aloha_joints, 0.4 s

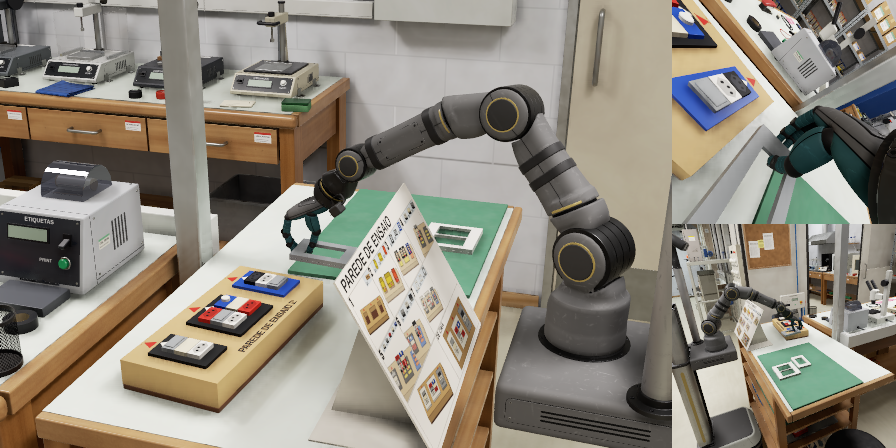R joints 26 33 16 89 -4 20 -12, 609 -107 95, 4 -5 -100, 100 -1 4, 18, tips 12 23 104, 18 54 105, 4 55 105. Torso joints 585. Base. Camera 12 1375 793, 31 -87 -38, -94 -33 0
[0.449, 0.569, 0.271, 1.560, -0.075, 0.354, -0.212, 0.23, 0.012, 0.023, 0.104, 0.018, 0.054, 0.105, 0.004, 0.055, 0.105, 0.585, 0.000, 0.000, 0.000]

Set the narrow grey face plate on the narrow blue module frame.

[-0.010, 0.732, -0.013, 1.228, -0.231, 0.470, 0.185, 0.04, 0.015, 0.041, 0.098, 0.017, 0.042, 0.102, 0.004, 0.048, 0.103, 0.585, 0.000, 0.000, 0.000]
